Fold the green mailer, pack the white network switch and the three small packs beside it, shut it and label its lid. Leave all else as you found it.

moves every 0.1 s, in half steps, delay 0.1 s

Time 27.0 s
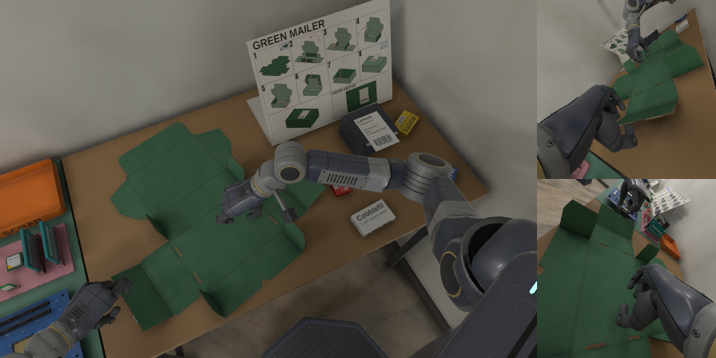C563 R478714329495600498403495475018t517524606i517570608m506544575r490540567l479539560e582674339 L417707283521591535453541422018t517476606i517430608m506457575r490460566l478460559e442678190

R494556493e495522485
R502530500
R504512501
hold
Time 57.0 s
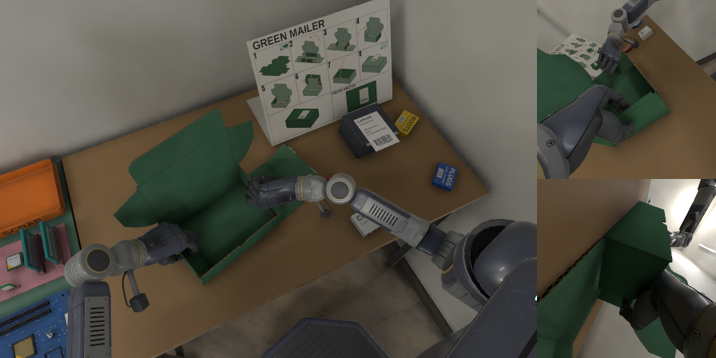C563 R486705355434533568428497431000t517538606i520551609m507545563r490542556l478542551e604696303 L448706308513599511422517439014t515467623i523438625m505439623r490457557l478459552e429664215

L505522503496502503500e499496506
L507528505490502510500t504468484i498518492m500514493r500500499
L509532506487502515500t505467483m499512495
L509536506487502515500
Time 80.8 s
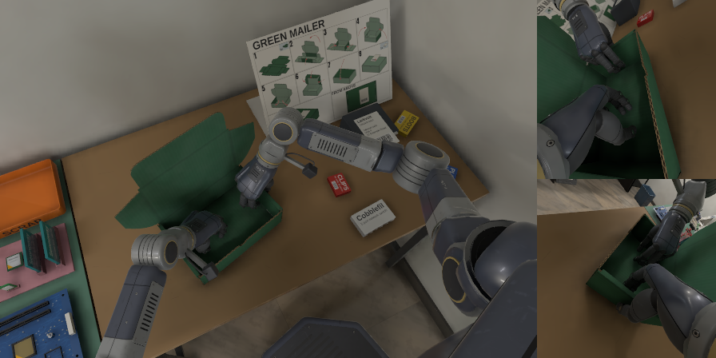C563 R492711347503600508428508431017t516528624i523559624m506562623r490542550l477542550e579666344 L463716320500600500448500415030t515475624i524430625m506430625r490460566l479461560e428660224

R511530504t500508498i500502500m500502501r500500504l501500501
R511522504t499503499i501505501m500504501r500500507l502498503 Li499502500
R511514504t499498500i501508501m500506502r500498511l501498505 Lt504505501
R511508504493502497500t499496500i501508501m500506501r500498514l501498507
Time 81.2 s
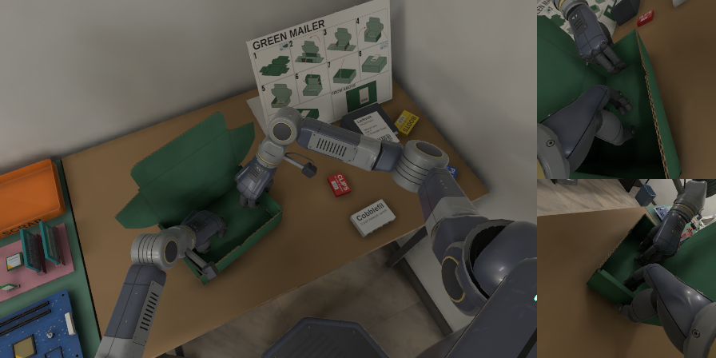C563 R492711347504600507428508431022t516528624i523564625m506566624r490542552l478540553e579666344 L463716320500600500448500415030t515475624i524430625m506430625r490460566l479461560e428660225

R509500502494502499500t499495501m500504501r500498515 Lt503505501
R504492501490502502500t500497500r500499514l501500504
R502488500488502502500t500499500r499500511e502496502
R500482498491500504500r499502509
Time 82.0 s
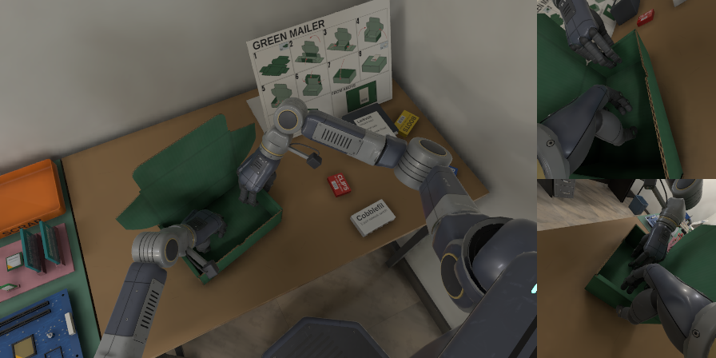C563 R493705347500600500428500431030t515524624i524569625m506569625r490541570l479539559e581665344 L463716320500600500448499415031t515476625i523432625m506430625r490460566l479461560e428660225

Rr500500498
Rr500500498 Lt503502500i500498500
Rr500500498
R500502500r500500498
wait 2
R500496498t500499500i500501500m500501500 L499508494t502504500i500497500m500499500
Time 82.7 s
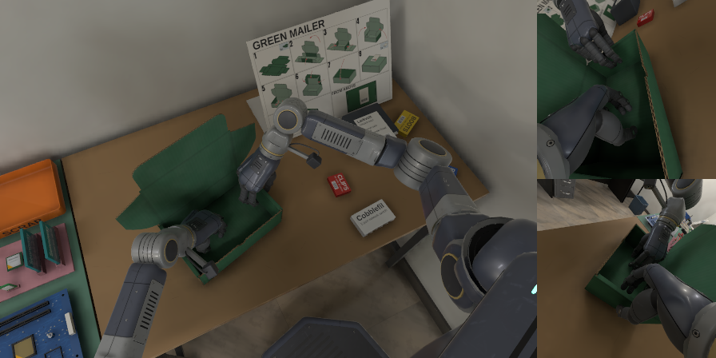C563 R493705347500600500428500431030t515524624i524569625m506569625r490541567l479539559e581665344 L463716320500600500448500415031t516476624i524431625m506430625r490460566l479461560e428660224

R500466498t500491500i500510500m500510500 L499472496t502513500i500487500m501489500
R502432502500502502500t500489500i500511500m500511500 L499428496t502516500i500484500m501488500e487462505
R515414515499512504500 L502392498t499508500i500491500m500492500e481440506
R534418536493524507500 L502386491t498501500i500499500e482440502
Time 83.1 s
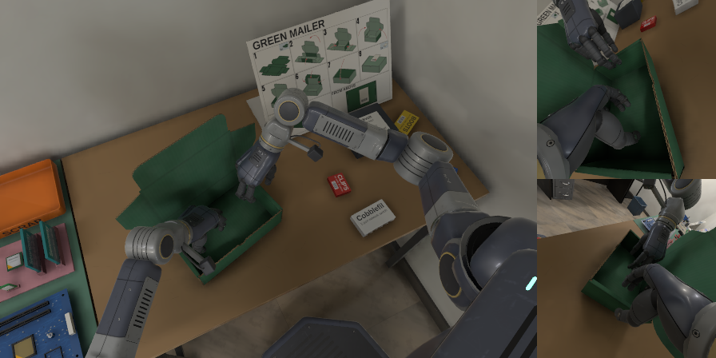C563 R493693348499600500425499434050t515515624i524580625m506580625r490541567l479539559e582661346 L462703320499600499448499415057t518490624i524417625m507419625r490460566l479461560e426653224

R556448562489542515500 L483400469504496497500t497497500e485462468
R570482582488554519500 L459426447507490496500i500502500e488482431
R569498580490554520500 L430460435509486494500e495504407
R556500564493544518500 L409486433511484494500e507522403
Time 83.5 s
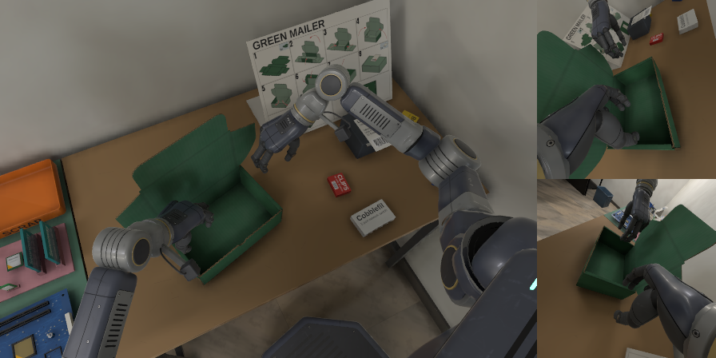C563 R506687364485599494408484464052t515513624i524580625m506581625r490541567l479539559e598665341 L454686310501600504453504412053t515487624i524419625m506419625r490460566l479461560e423648211

R532500536498526509500 L396498440511484494500e515530411
L392500449511484494500e518530429
R500500500500502500500 L389502455511484496500e518526447
R500500498500500500500 L390500463511484496500e515520464
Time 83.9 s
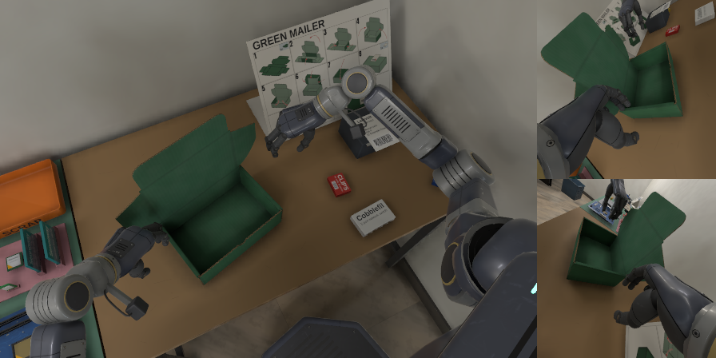C563 R510687369480598495405479476052t515513624i524580625m506581625r490541567l479539559e602668338 L431686299505599514465514407053t515487624i524419625m506419625r490460566l479461560e427654194

L404498479508486498500
L423500493506490499500
L457500499
hold
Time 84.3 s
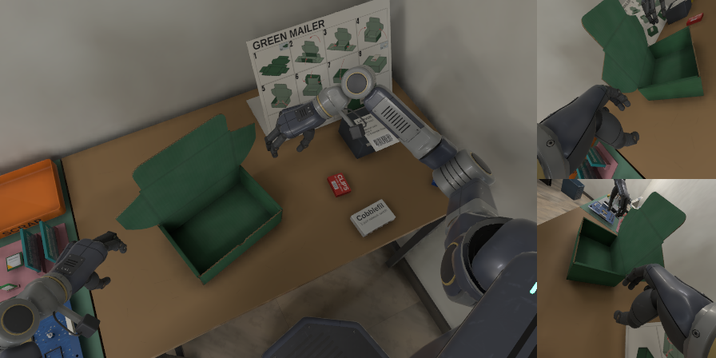C563 R510687368480598495405479476052t515513624i524580625m506581625r490541567l479539559e603668338 L414686297506598519472520406053t515487624i524419625m506419625r490460566l479461560e428656193

hold
hold
hold
hold
R502498500 L502498498
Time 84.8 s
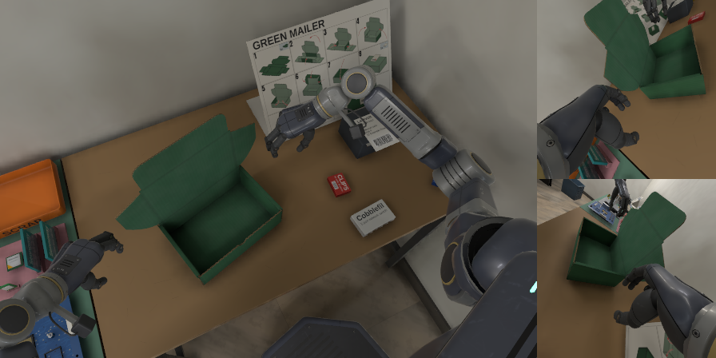C563 R510686369480598495405479476052t515513624i524580625m506581625r490541567l479539559e603668338 L414686297505598519472519406053t515487624i524419625m506419625r490460566l479461560e428656193

hold
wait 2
B496501498
B484504491
B468509483
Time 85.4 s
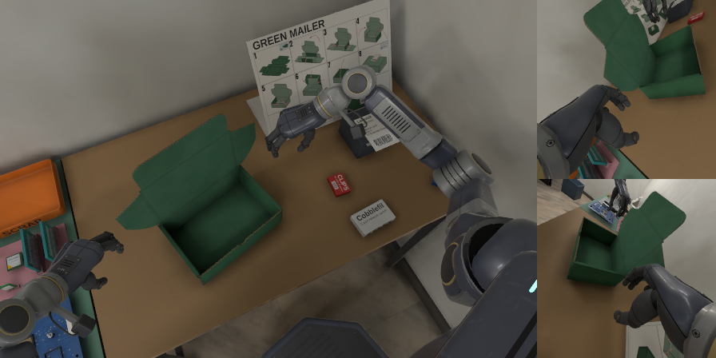C563 R512687368480598495405480477052t515513624i524580625m506581625r490541567l479539559e605668335 L415686297506598518471519406053t515487624i524419625m506419625r490460566l479461560e429656192

B458512477
B455512476
B462510479
B476507487
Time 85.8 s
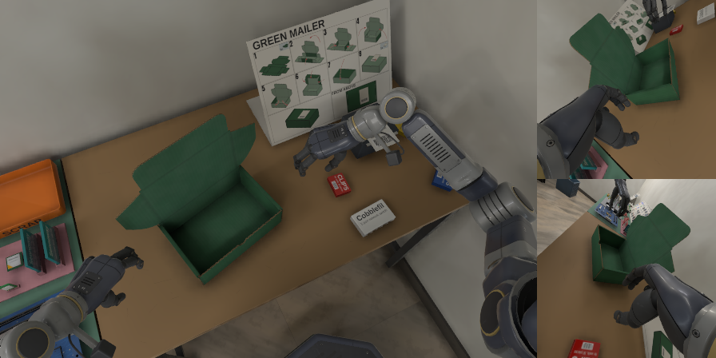C563 R530685350479598497404479483052t515513624i524580625m506581625r490541567l479539559e619668314 L429685286506598519465520408053t515487624i524419625m506419625r490460566l479461560e434656183

hold
hold
hold
R504498497
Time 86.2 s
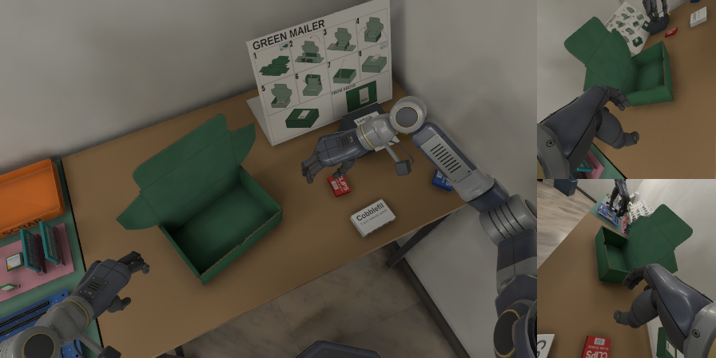C563 R530687351480598496403480484052t515513624i524580625m506581625r490541567l479539559e620668312 L428687288507598518464519409053t515487624i524419625m506419625r490460566l479461560e434656182

hold
hold
hold
hold
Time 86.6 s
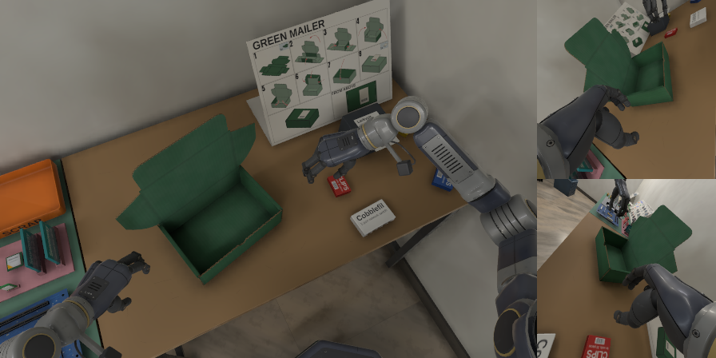C563 R531686349480598497403479484052t515513624i524580625m506581625r490541567l479539559e621668311 L429686286507598518464519409053t515487624i524419625m506419625r490460566l479461560e434656182

hold
hold
R544498503502530498500t500494500i500506500m500506500
R586498511505560495500t500485500i500515500m500514500
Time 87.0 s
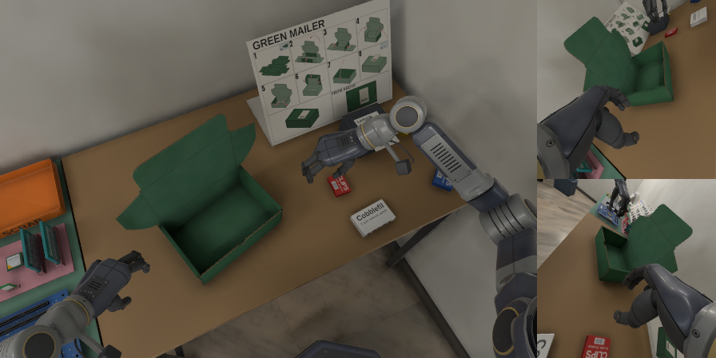C563 R534687350481598499402481492055t515512624i524582625m506582625r490541567l479539559e624669309 L429686287507598518464519409053t515487624i524419625m506419625r490460566l479461560e434656182

R611498514507576493500t500480500i500520500m500520500
R618498517504582491500e572518420
R618498519502586491500e559512427
R616500519500586490500
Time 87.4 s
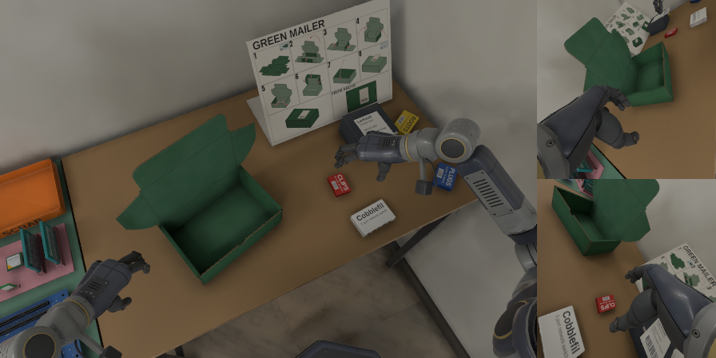C563 R560686355490599512414485549094t515492624i524602625m506601625r490541567l479539559e639674291 L429686286507598518464519409053t515487624i524419625m506419625r490460566l479461560e434656182

R616500519498586488500
R617500521498586488500
R619504523496584491500
R619512523494584491500e508496490
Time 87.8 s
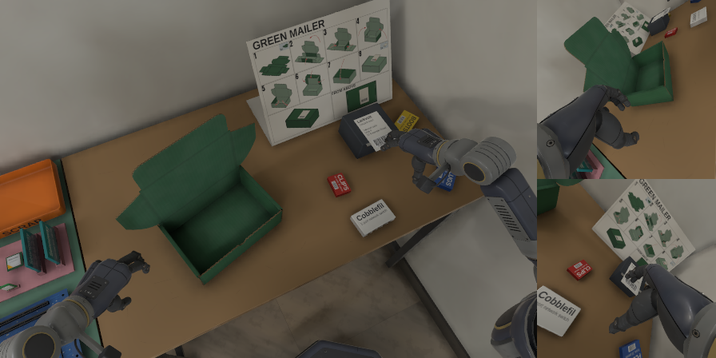C563 R585687359504599512460491591095t515492624i524602625m506602625r490541567l479539559e643676283 L429686287507598518464519409053t515487624i524419625m506419625r490460566l479461560e434656182

R619526525492586491500e504496499
R617540525492586491500e495502505
R611560522490578492500e488512502
R596576519491568494500e484516501
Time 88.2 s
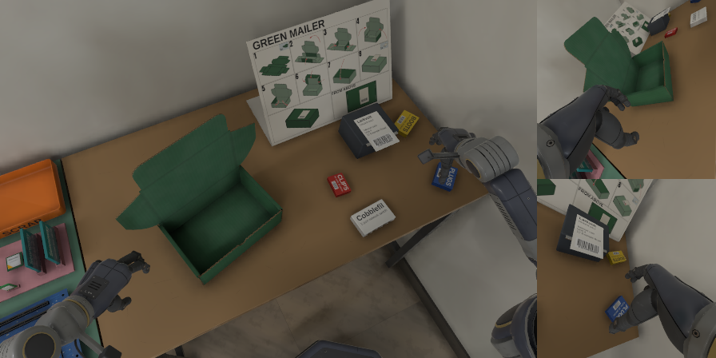C563 R611695364513599500521497598095t515492624i524602625m506602625r490541567l479539559e643677281 L429686287507598518464519409053t515487624i524419625m506419625r490460566l479461560e434656182

R568584513493548495500e483522495
R538578507495528497500e482524491
R515548501e489516494
hold
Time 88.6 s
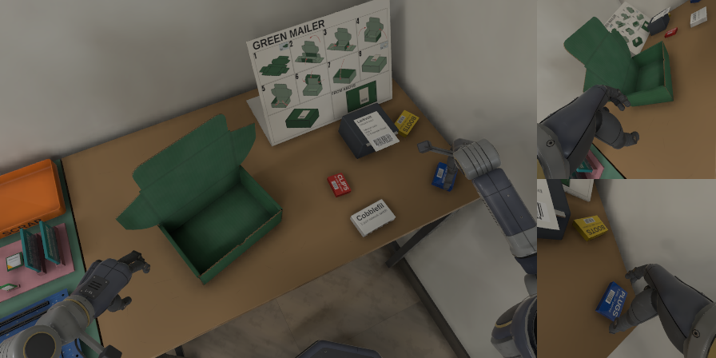C563 R621710366514599493544500590095t515492624i524602625m506602625r490541567l479539559e640681280 L429686287507598518464519409053t515487624i524419625m506419625r490460566l479461560e434656182

R502502498
R500500498500500500500
R500504498t500504500i500495500m500496500
R500518498t500505500m500495500
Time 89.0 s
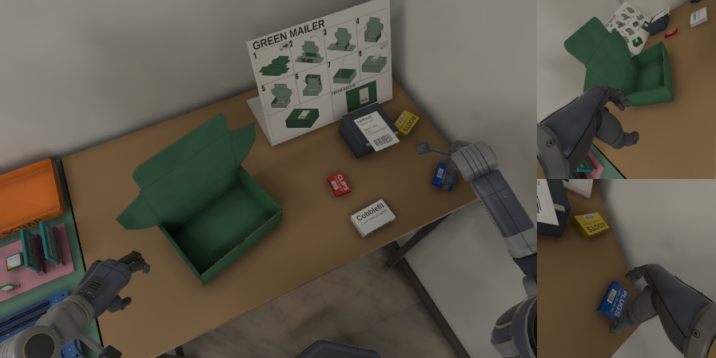C563 R621710366514599493544500590093t515493625i524600625m506601625r490541567l479539559e640682280 L429686287507598518464519409053t515487624i524419625m506419625r490460566l479461560e434656182

R502532498i500495500m500495500
R502528498t500504500i500495500m500495500
R502516500t500505500i500495500m500495500
R500508500t500505500i500495500m500495500
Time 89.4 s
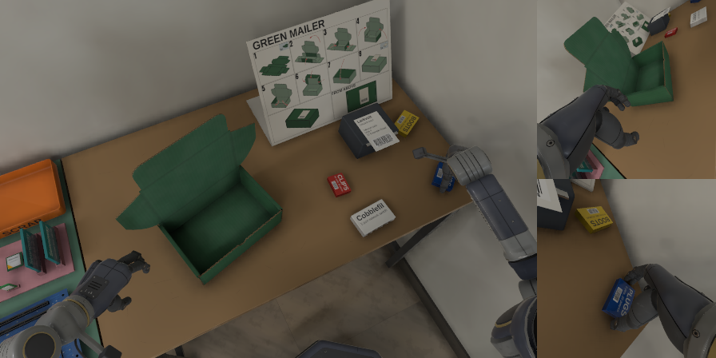C563 R621716366514599493544500590079t515499624i524593625m506594625r490541567l479539559e638684278 L429686287507598518464519409053t515487624i524419625m506419625r490460566l479461560e434656182

Rt500504500i500495500m500495500
Rt500504500i500495500m500495500
Rt500504500i500495500m500495500
Rt500504500i500494500m500495500
Rt500499500i500494500m501500500
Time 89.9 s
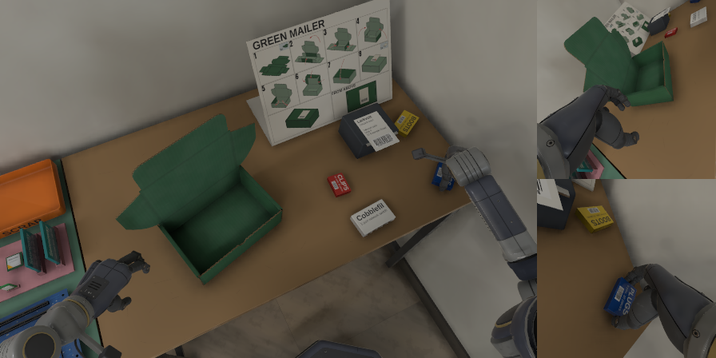C563 R621716366514599493544500590070t515504624i524589625m506588625r490541567l479539559e638684278 L429686287507598518464519409053t515487624i524419625m506419625r490460566l479461560e434656182

Rt500505500i500497500m500498499
Rt500516500i500494500m500494499r500500497l500500498
Rt501527498i499489500m500489498
Rt502528498i499487500m500487499r500500497l501500497
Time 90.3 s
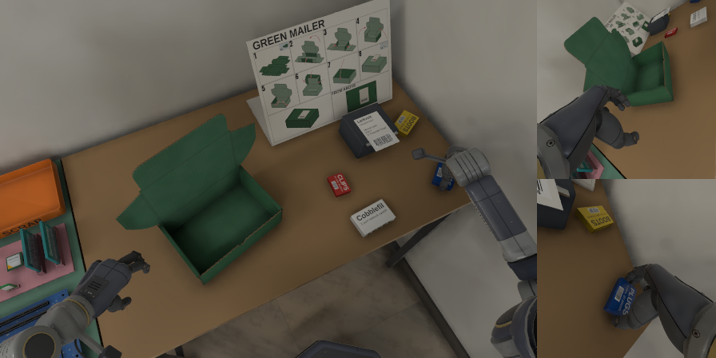C563 R621716366514599493544500590067t515506624i524588625m506588625r490540565l479539558e638684278 L429686287507598518464519409053t515487624i524419625m506419625r490460566l479461560e434656182

R502494498t502528497i499485500m500485498r500500497
R502484498r500500497l501501498
R502468498r500500497l500500498
R500458498r500500497l500500498e511480516
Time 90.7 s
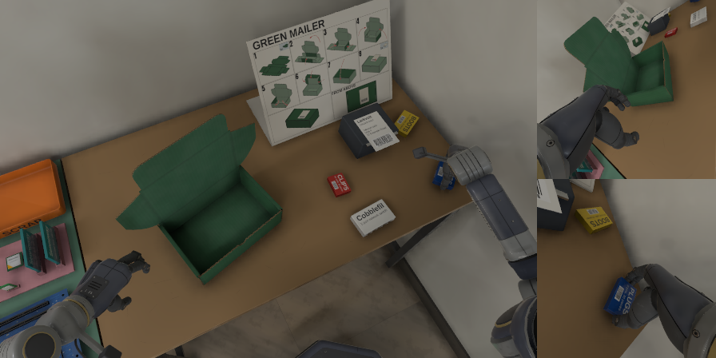C563 R621713366514599493544500590066t515506625i524587625m507587625r490540561l479540555e639683279 L429686287507598518464519409053t515487624i524419625m506419625r490460566l479461560e434656182

R500468498
Rr500501497l500501498
hold
hold
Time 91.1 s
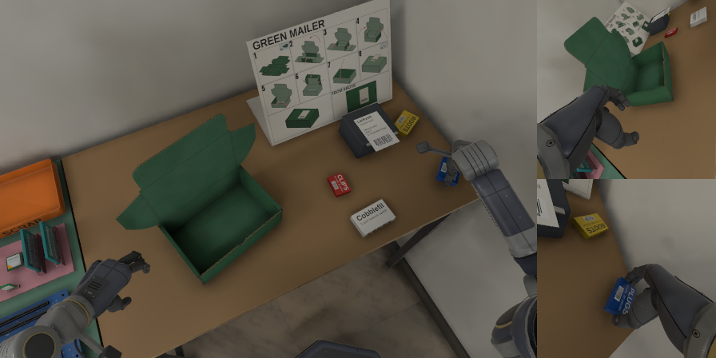C563 R621709366514599493544500590066t515506625i524587625m507587625r490541558l478541553e640681280 L429686287507598518464519409053t515487624i524419625m506419625r490460566l479461560e434656182

R478458492500486500500r500501498l500501499
R450420486500472500500
R422416477500456500500e513472524
R400436469500442500500e508476521
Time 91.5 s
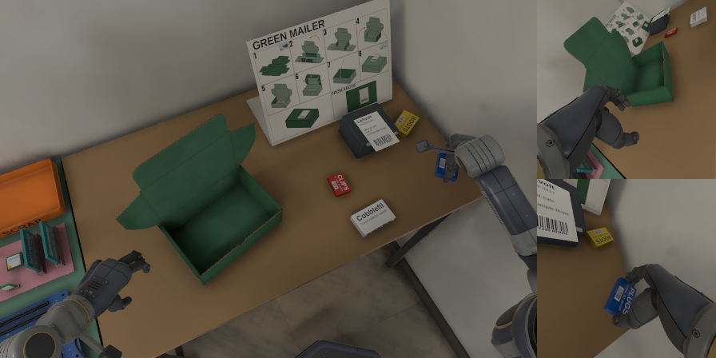C563 R611697363515599496526500597066t515506625i524587625m507587625r490542557l478541551e642677283 L429686287507598518464519409053t515487624i524419625m506419625r490460566l479461560e434656182

R387456466500434500500r500501499l500500499e502484520
R383472465500430500500e497490523
R381484465500430500500e491492524
R378492464498428502500e485494528
